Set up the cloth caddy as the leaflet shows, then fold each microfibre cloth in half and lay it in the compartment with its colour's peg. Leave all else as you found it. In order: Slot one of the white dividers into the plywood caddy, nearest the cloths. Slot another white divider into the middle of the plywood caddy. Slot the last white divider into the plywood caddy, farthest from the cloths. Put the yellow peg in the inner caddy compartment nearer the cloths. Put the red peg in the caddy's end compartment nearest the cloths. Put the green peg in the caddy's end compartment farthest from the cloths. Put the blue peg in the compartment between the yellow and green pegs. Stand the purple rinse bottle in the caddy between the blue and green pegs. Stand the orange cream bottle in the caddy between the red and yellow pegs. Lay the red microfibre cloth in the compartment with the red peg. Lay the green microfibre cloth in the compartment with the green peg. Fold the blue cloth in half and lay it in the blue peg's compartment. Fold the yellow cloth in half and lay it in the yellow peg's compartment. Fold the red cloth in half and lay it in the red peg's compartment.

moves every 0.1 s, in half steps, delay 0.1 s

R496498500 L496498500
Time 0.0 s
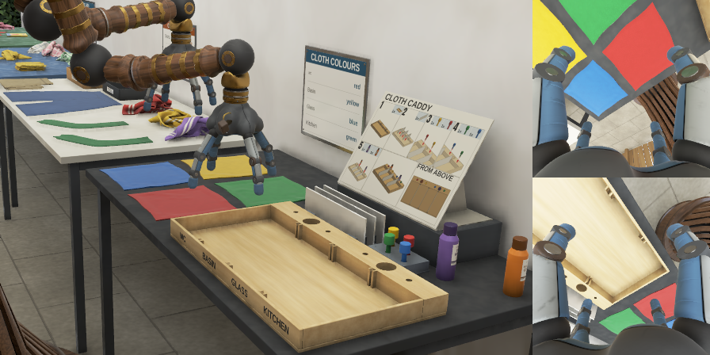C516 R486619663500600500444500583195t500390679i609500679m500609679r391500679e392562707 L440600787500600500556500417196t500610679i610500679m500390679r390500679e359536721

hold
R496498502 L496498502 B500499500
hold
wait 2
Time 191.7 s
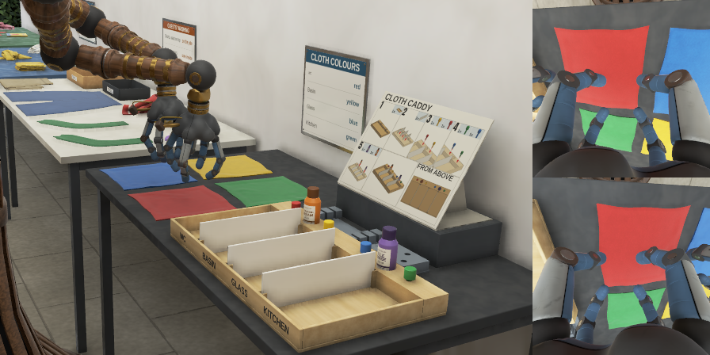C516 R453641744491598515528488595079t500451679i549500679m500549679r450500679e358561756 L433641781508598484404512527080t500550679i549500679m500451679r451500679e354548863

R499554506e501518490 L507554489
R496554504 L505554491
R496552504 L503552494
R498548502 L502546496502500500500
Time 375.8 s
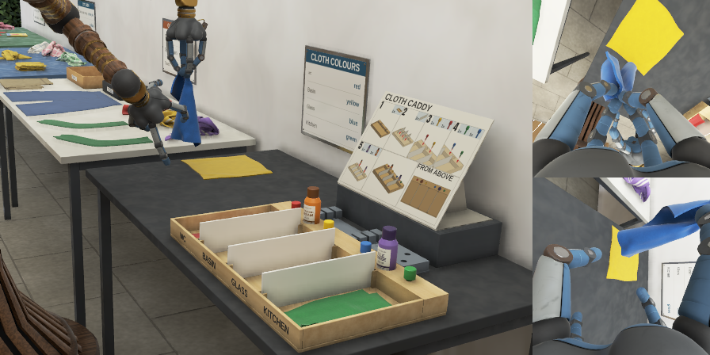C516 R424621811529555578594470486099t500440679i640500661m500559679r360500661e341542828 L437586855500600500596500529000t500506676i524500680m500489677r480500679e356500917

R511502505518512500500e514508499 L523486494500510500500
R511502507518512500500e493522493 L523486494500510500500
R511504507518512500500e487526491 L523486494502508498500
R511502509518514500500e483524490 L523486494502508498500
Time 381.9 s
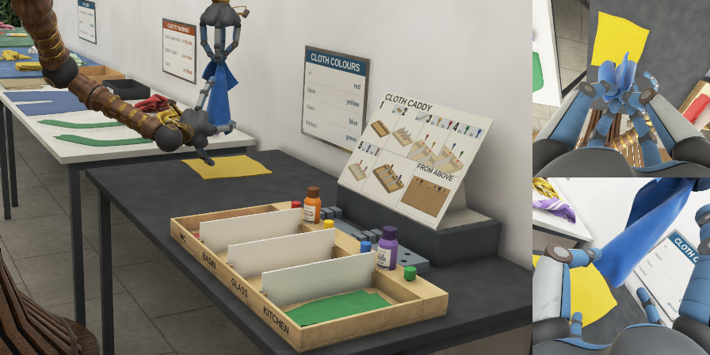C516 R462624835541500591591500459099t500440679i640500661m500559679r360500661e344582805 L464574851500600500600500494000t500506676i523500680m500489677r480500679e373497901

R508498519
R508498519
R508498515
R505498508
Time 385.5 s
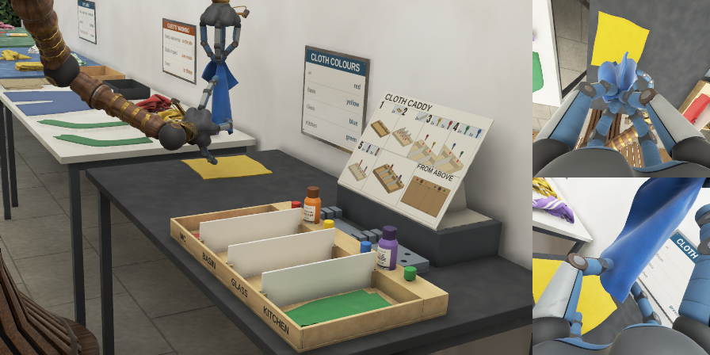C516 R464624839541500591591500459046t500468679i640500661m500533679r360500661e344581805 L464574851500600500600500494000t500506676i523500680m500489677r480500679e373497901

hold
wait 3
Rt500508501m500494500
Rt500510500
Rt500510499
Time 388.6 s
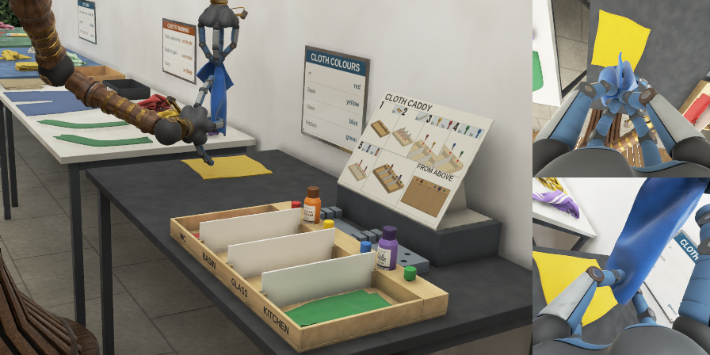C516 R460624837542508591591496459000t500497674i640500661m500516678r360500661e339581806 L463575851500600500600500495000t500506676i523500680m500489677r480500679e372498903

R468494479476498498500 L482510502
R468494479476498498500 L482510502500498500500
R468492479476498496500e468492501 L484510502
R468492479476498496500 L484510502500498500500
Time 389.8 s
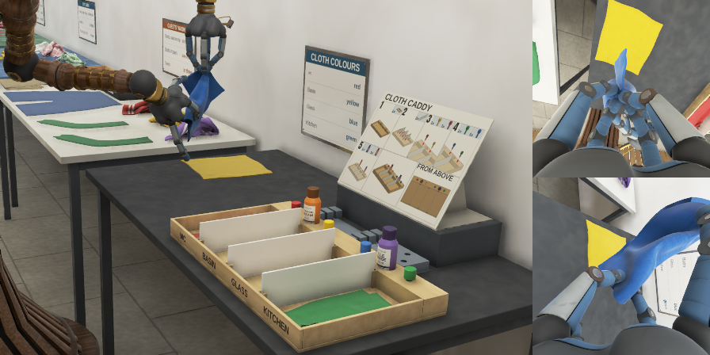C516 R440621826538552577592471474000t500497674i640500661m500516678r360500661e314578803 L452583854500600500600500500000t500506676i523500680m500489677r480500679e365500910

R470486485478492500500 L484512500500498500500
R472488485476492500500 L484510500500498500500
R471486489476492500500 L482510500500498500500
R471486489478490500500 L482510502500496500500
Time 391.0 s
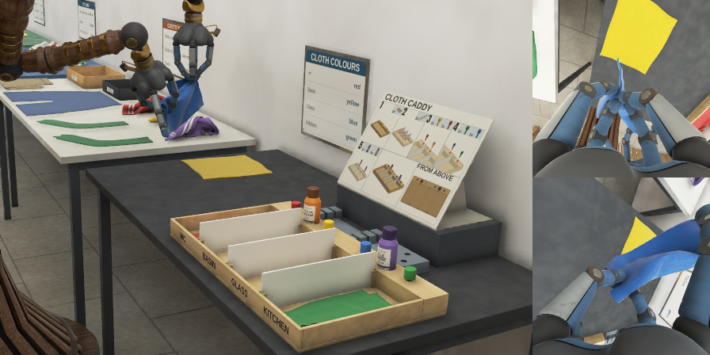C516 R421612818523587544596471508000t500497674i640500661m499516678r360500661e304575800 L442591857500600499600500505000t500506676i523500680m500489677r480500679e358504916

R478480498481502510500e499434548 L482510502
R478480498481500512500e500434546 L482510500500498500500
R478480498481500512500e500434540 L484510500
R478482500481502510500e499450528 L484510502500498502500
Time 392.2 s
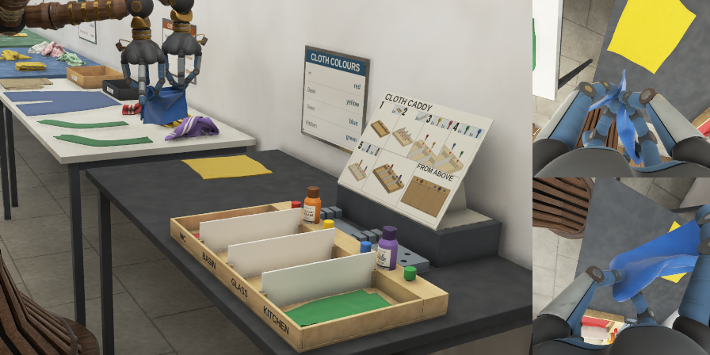C516 R407601818502600504599497511000t500497674i640500661m499516678r360500661e302543818 L431599859500600499599500511000t500506676i523500680m500489677r480500679e351508921

R494496501496500502500e507492505 L496502496
L498500496
hold
R500498496
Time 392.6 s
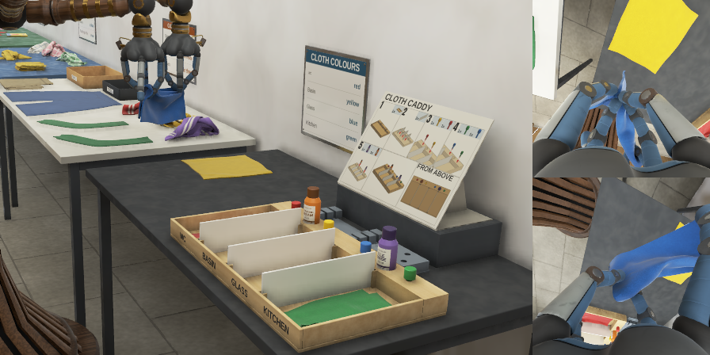C516 R406600819500600500599500511000t500497674i640500661m499516678r360500661e302540819 L431600859500600499599500511000t500506676i523500680m500489677r480500679e350508921

hold
hold
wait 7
Li507500500
hold
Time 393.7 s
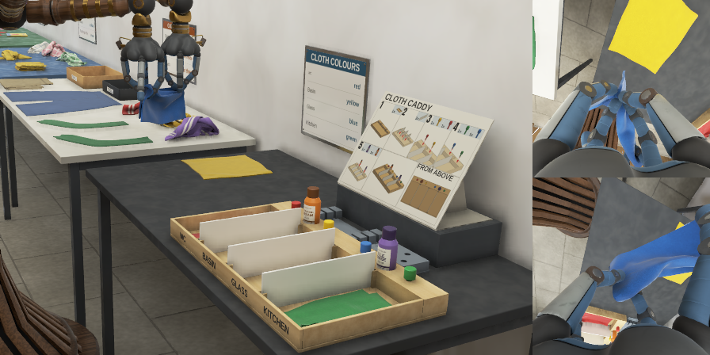C516 R406600819500600500599500511000t500497674i640500661m499516678r360500661e302540819 L431600859500600499599500511000t500506676i523500680m500489677r480500679e350508921

Li507500500
Li507500499
Li507500499
Li507500499
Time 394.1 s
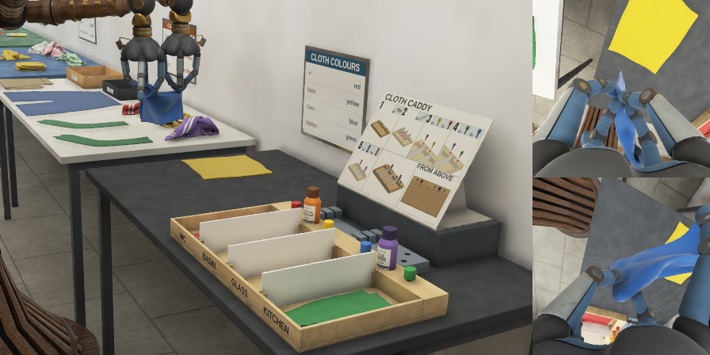C516 R406600819500600500599500511000t500497674i640500661m499516678r360500661e302540819 L431600859500600499599500511000t500506676i532500680m500489677r480500679e350508921

Li507500499
Li508500499
Li509500500
Li510500500
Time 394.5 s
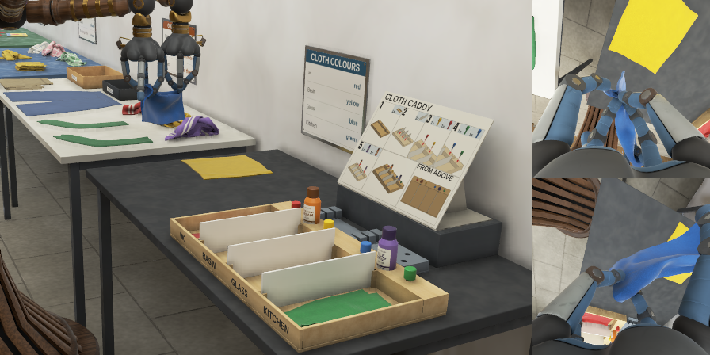C516 R406600819500600500599500511000t500497674i640500661m499516678r360500661e302540819 L431600859500600499599500511000t500506676i540500678m500489677r480500679e350508921

Li511500501
hold
hold
hold
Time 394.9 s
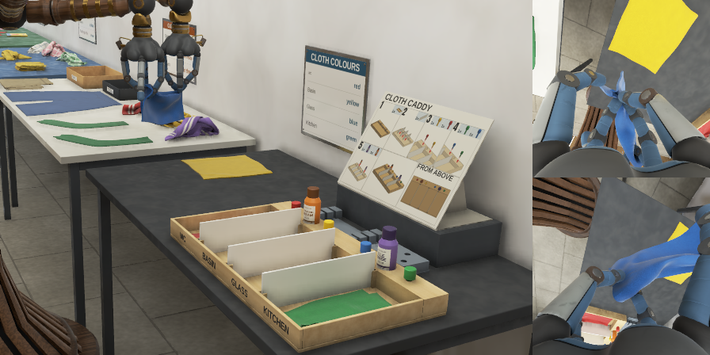C516 R406600819500600500599500511000t500497674i640500661m499516678r360500661e302540819 L431600859500600499599500511000t500506676i551500679m500489677r480500679e350508921

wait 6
Ri497500502r501500500
Ri490500507r510500507
Ri488500508r512500508
Ri488500508r512500508
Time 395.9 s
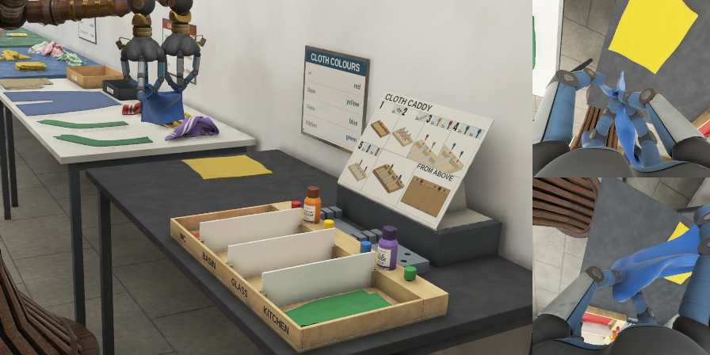C516 R406600819500600500599500511000t500497674i637500663m499516678r362500662e302540819 L431600859500600499599500511000t500506676i552500679m500489677r480500679e350508921

Ri488500507r512500507
Ri487500507r513500507
Ri487500506r513500506
Ri487500506r513500506
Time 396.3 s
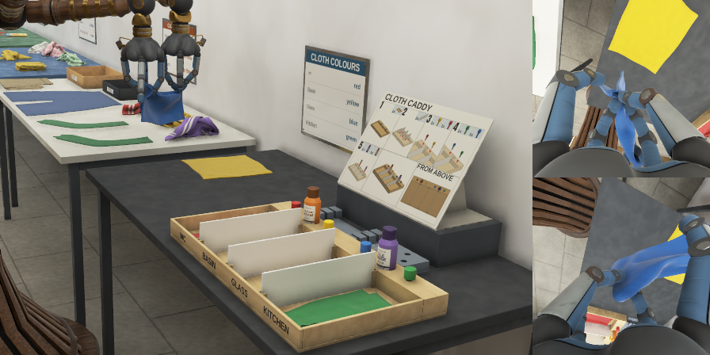C516 R406600819500600500599500511000t500497674i624500671m499516678r375500670e302540819 L431600859500600499599500511000t500506676i552500679m500489677r480500679e350508921

Ri487500505r513500505
Ri487500505r513500505
Ri486500504r513500504
Ri486500504r514500504
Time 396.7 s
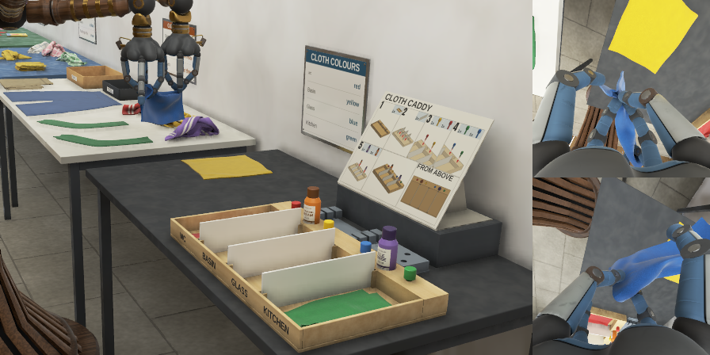C516 R406600819500600500599500511000t500497674i607500679m499516678r393500678e302540819 L431600859500600499599500511000t500506676i552500679m500489677r480500679e350508921

Ri486500503r514500503 Li491500501
Ri486500503r514500503 Li493500502
Ri486500502r514500502 Li493500502
Ri486500502r514500502 Li492500501
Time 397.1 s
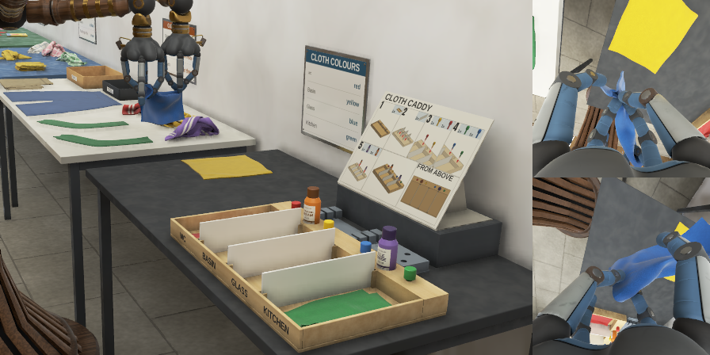C516 R406600819500600500599500511000t500497674i590500683m499516678r409500682e302540819 L431600859500600499599500511000t500506676i547500680m500489677r480500679e350508921

Ri486500501r514500501 Li490500500
Ri486500501r514500501 Li489500499
Rt500506496i486500500r514500500 Li488500498
Rt500505496i486500500r514500500 Li490500498
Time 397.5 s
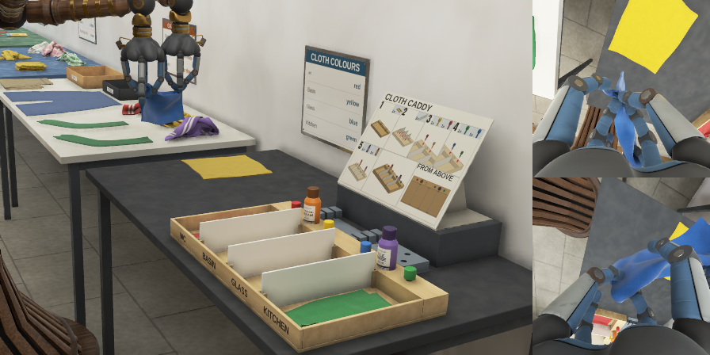C516 R406600819500600500599500511000t500496675i574500684m499515678r425500684e302540819 L431600859500600499599500511000t500506676i538500681m500489677r480500679e350508921

Ri486500499r513500499
Ri486500499r512500499
Rt500506496i487500498m501490495r511500499
Ri488500498r510500500
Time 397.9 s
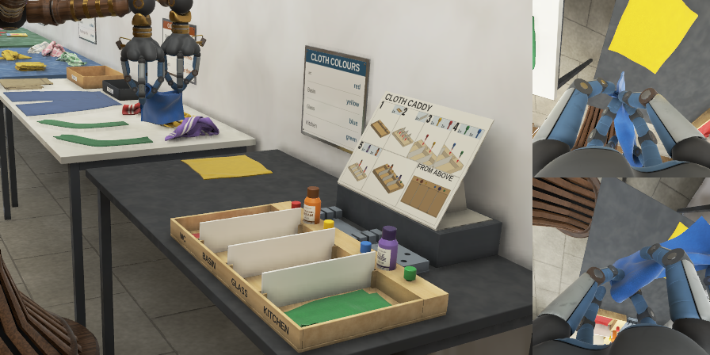C516 R406600819500600500599500511000t500495675i557500684m499514677r441500683e302540819 L431600859500600499599500511000t500506676i529500679m500489677r480500679e350508921

Ri489500498r509500500
Ri490500499r509500500
Ri491500499r510500499
Ri491500499r510500499 B501496498
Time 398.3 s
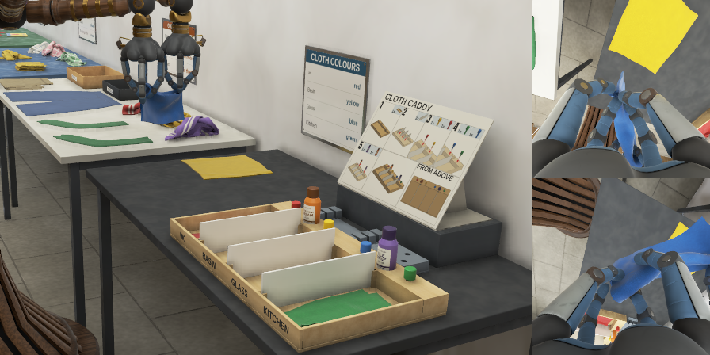C516 R406600819500600500599500511000t500495675i544500682m499514677r452500683e302540819 L431600859500600499599500511000t500506676i529500679m500489677r480500679e350508921

Ri491500498r510500498 B503488494
Ri491500498r510500498 B505480489
Rt500507496i491500498r510500498 L505498489502500500500 B507473485
Rt500507495r509500498 B508466482
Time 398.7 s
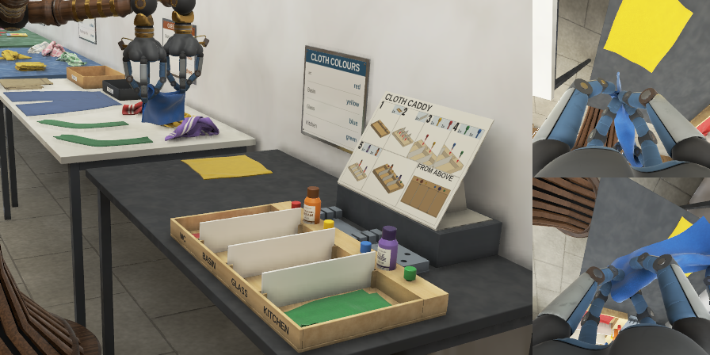C516 R409600814501600500600500510000t500495675i534500680m499514678r464500682e306540815 L435600854500600499600500509000t500506676i529500679m500489677r480500679e357508917

Rr509500498 B510460478
Rt500507495 L498498498 B511454475
Rt500507495 B512449472
Rt500507496 B513444470
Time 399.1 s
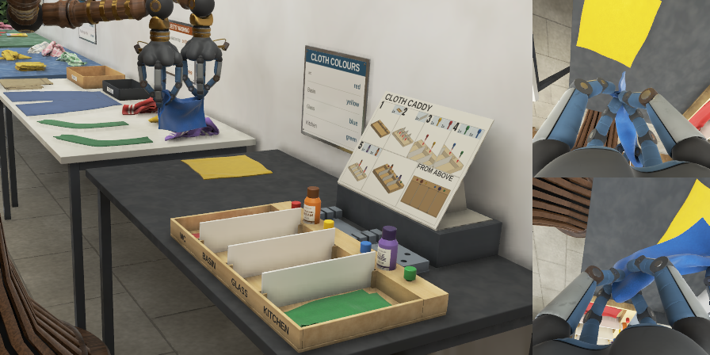C516 R425600792500600500600500503000t500496674i528500679m499515678r474500679e322540801 L453600830500600500600500502000t500506676i529500679m500489677r480500679e379508899

B514441467
B515437465
B515435464
B515433464
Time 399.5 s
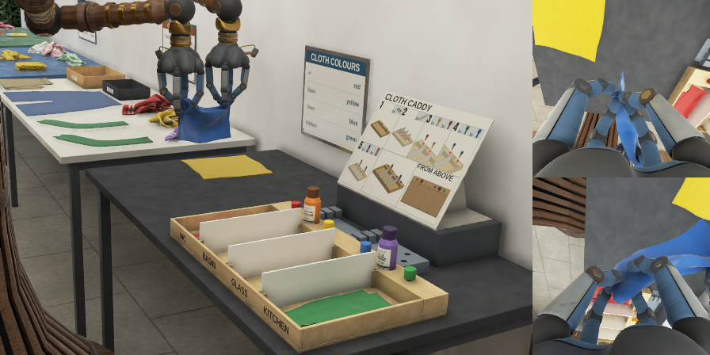C516 R442600764500600500600500494000t500497674i527500679m500516679r475500679e343540778 L473600799500600500600500494000t500506676i529500679m500489677r480500679e409508870

B516433463
B516433463
B515434464
B514436465
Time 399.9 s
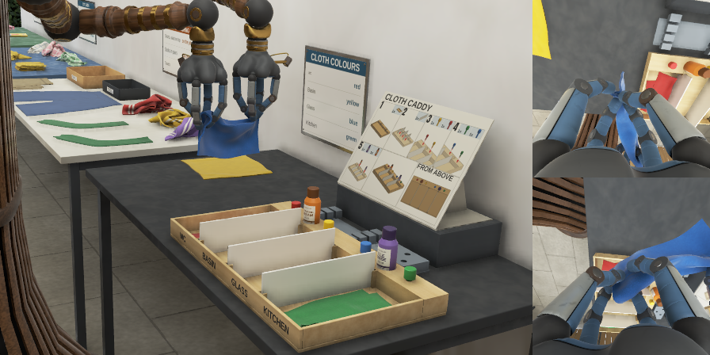C516 R463600719500600500598500481000t500497674i527500679m500516679r475500679e364540749 L499600750500600500598500481000t500506676i529500679m500489677r480500679e440508833

B514439466
L496498498 B514442468
B513446471
B511452474
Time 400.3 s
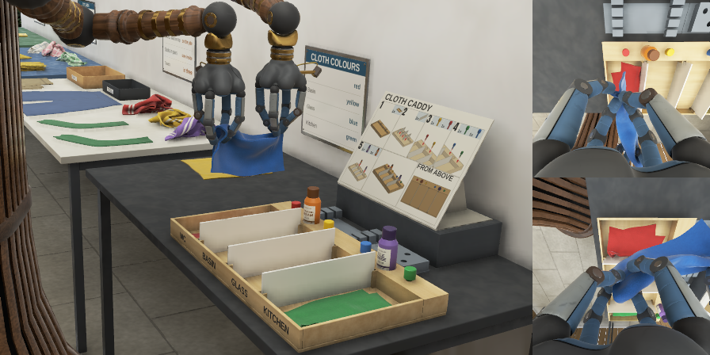C516 R474600684500600500596500472000t500497674i527500679m500516679r475500679e380540721 L513600712500600500596500472000t500506676i528500679m500489677r480500679e465508796

B510458476
B509464480
B507471484
B505478488
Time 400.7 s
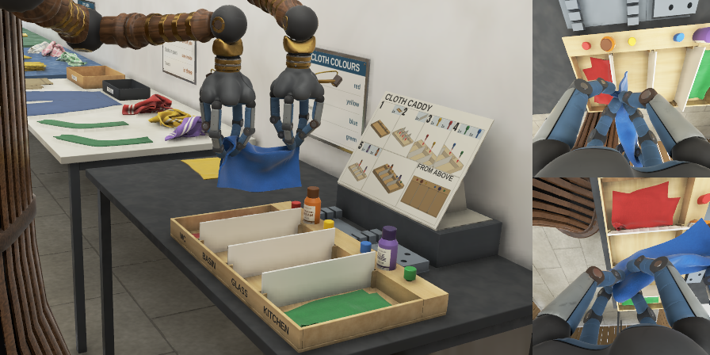C516 R482600652500600500593500464000t500497674i527500679m500516679r475500679e389540700 L522600676500600500593500464000t500506676i528500679m500489677r480500679e480508769

B504485491
B502493496
hold
hold
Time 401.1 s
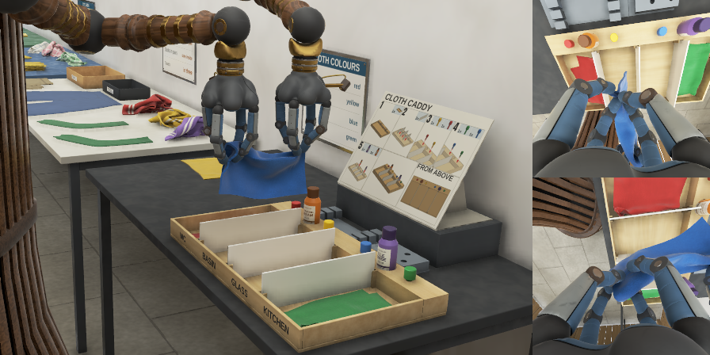C516 R483600641500600501592500462000t500497674i527500679m500516679r475500679e392540692 L525600664500600500592500461000t500506676i528500679m500489677r480500679e485508758

hold
hold
hold
hold
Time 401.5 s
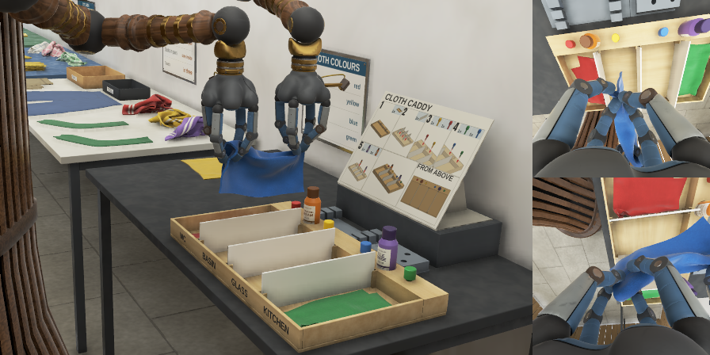C516 R483600643500600500592500462000t500497674i527500679m500516679r475500679e392540693 L524600666500600500592500461000t500506676i528500679m500489677r480500679e485508759

hold
hold
hold
R498502498 L498502498
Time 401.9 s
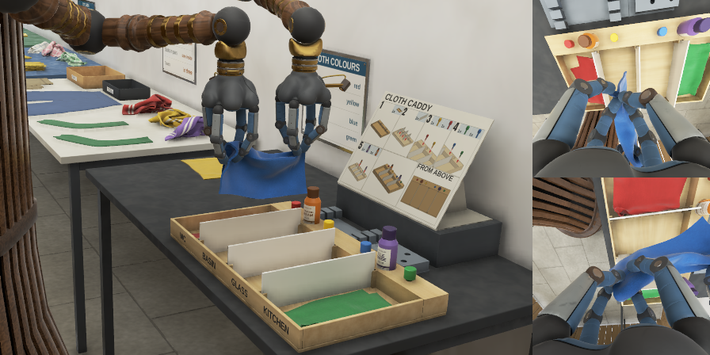C516 R483600642500600500592500461000t500497674i527500679m500516679r475500679e393540692 L525600665500600500592500461000t500506676i528500679m500489677r480500679e485508758

R500508498 L500508496
R500516498 L500516496
R500524500500502500500 L502524498
R500530500 L502530500
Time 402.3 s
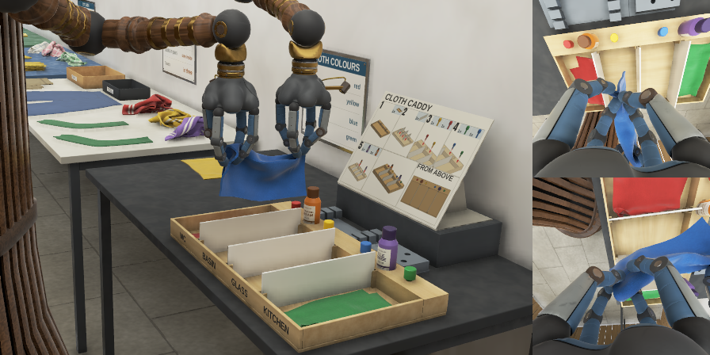C516 R484602642500600500592500462000t500497674i527500679m500516679r475500679e393541692 L525602665500600500592500461000t500506676i528500679m500489677r480500679e485510758

R502534500 L502532502500502500500
R502536502 L502534500
R502536502500502500500 L502534498500502498500e503516492
R502534502 L504534500
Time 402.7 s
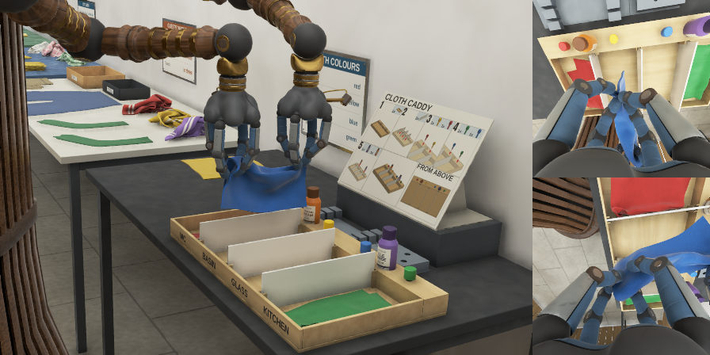C516 R485609643500600500592500461000t500497674i527500679m500516679r475500679e392545691 L526609665499600500592501460000t500506676i528500679m500489677r480500679e485515758

R500534500 L502534500
R500536500502502498500 L502536498500502500500
R502536500 L502536496
R502536498500502500500e508510495 L502534496
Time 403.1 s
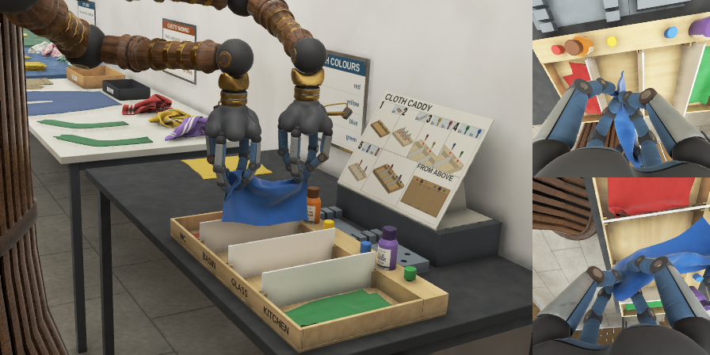C516 R485618643500600500591500459000t500497674i527500679m500516679r475500679e392549689 L527618665500600500591500459000t500506676i528500679m500489677r480500679e485519756

R502534496 L502534496
R502534496 L502536496500502498500
R502536496 L501534494
R501534492500502498500 L503534490e504518483
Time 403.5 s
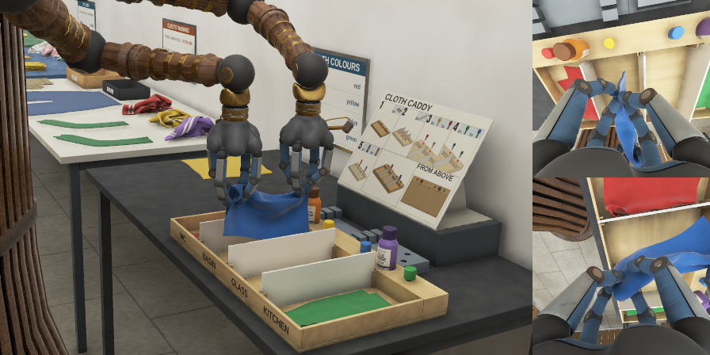C516 R486625643500600500591500458000t500497674i527500679m500516679r475500679e392552688 L528625665500600500591500459000t500506676i528500679m500489677r480500679e485524754

R505532485 L507532485
R508526481 L510526479498502498500
R512522475498500498500 L511520473
R515514470496500496500 L513514469498500498500
